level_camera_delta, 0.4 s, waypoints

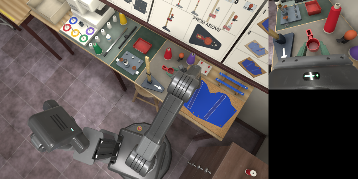R 116 1196 504, -52 61 59, 75 0 66, 44. Base. Camera 1255, -11 95 30, 99 11 0

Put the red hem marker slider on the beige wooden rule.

R463359424499503500488 B500500500
